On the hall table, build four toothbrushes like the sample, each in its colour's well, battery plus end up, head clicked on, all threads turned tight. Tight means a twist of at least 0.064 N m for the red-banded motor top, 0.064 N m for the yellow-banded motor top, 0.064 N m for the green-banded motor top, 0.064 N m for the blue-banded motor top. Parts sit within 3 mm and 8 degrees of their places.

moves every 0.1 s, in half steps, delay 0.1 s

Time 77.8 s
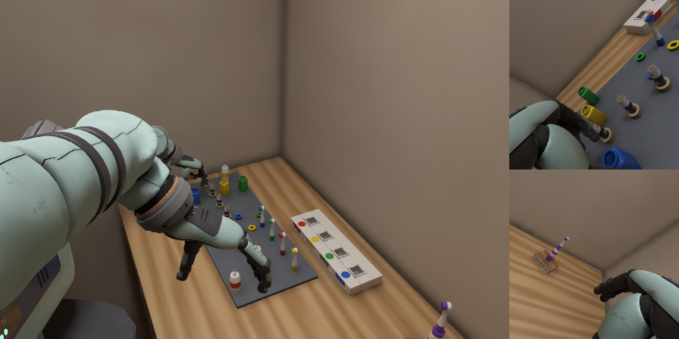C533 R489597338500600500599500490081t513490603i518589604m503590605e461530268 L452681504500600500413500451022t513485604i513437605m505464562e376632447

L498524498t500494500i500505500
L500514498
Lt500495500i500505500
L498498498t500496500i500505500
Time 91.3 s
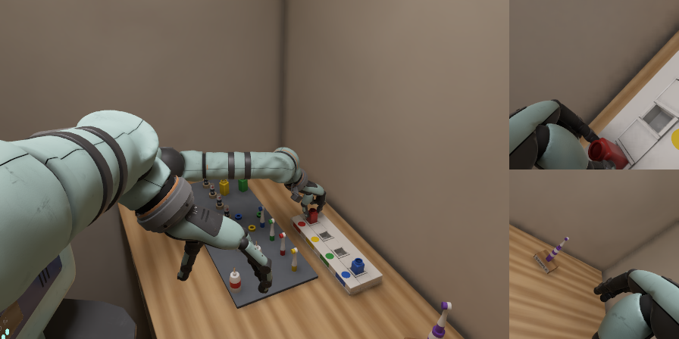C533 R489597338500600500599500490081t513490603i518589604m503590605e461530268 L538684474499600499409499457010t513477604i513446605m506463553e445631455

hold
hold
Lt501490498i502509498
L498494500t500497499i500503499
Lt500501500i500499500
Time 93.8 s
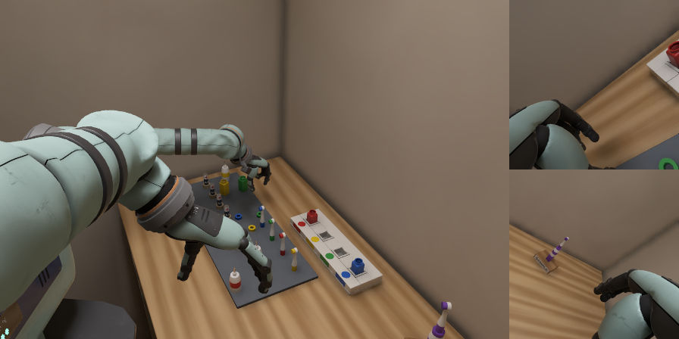C533 R489597338500600500599500490081t513490603i518589604m503590605e461530268 L496676501500600500425500434022t512484604i512436605m506464562e406619467

L417498550500484500500
L424496547502486500500
L432496540502488500500
L450500528502490500500
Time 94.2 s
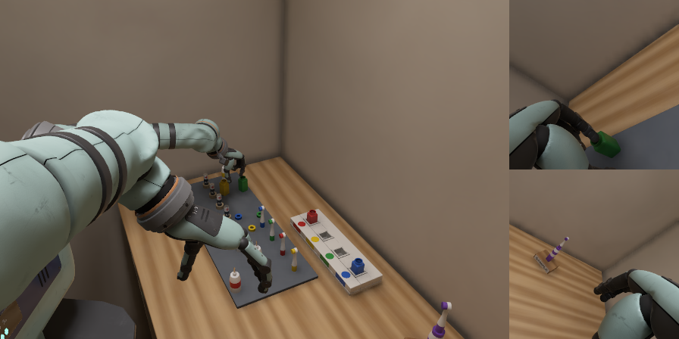C533 R489597338500600500599500490081t513490603i518589604m503590605e461530268 L479676512500600500433500426022t512484604i512436605m506464562e396616466

L470504516500494500500
L485504506
L496498501
L498496500502498500500
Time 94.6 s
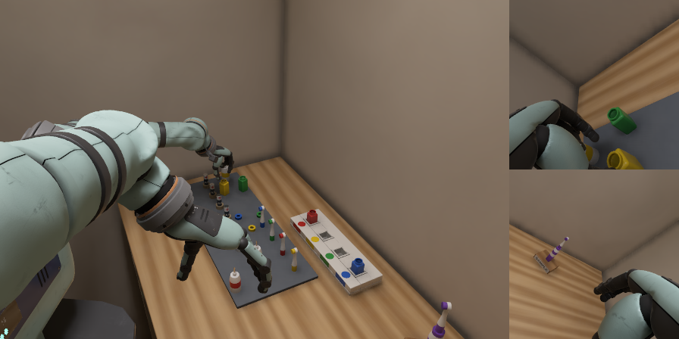C533 R489597338500600500599500490081t513490603i518589604m503590605e461530268 L473677516500600499436500423022t512484604i512436605m506464562e394616465

hold
L499496496500500500500
hold
hold
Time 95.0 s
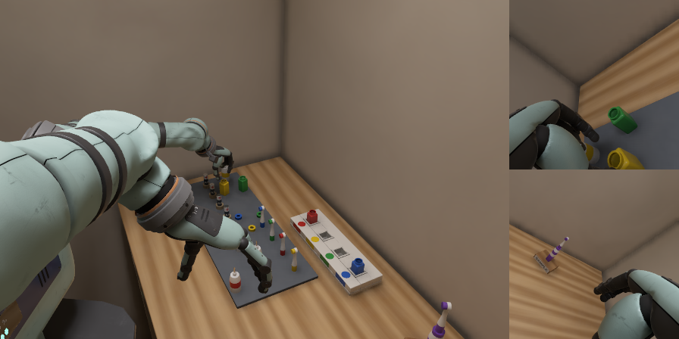C533 R489597338500600500599500490081t513490603i518589604m503590605e461530268 L474677516500600500436500423022t512484604i512436605m506464562e394616465

hold
hold
L500496498
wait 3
L498508498500498500500
L498520498500496500500
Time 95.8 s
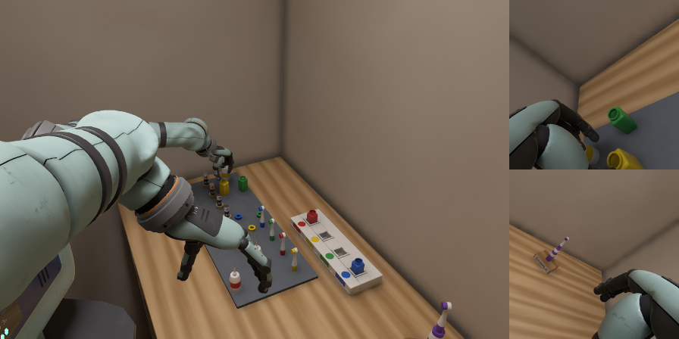C533 R489597338500600500599500490081t513490603i518589604m503590605e461530268 L474677516500600500436500423022t512484604i512436605m506464562e394617465

L498528498
L498532498t500497500i500502500
L498524498t500495500i500505500
L498512498
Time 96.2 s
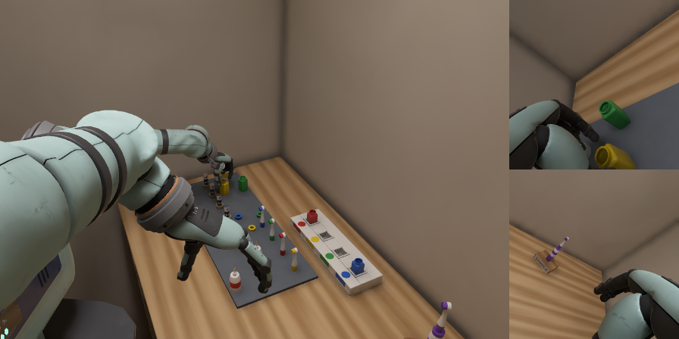C533 R489597338500600500599500490081t513490603i518589604m503590605e461530268 L474684516500600500438500422020t512483604i512437605m506464562e396621464

Lt500496500i500504500
Lt500496500i500504500
Li500504500
Lt500496500i500504500
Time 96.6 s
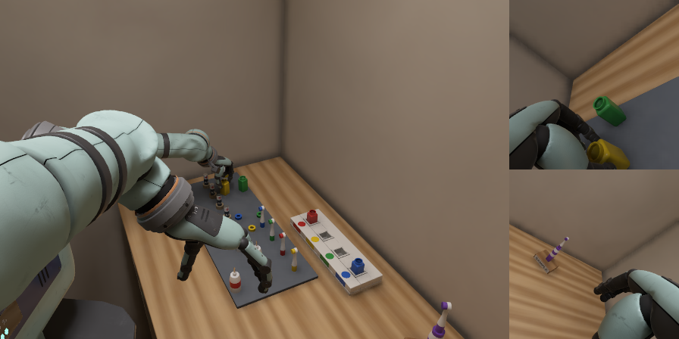C533 R489597337500600500599500490081t513490603i518589604m503590605e461530268 L474686516500600500438500422012t512478604i513443605m506464562e396621464

Lt501500500i500501500
Lt501495499i501505499m500500499
L498494498t501490497i502510497m500500497
L501478494t501487496i502513496
L509458489500504500500m500500497
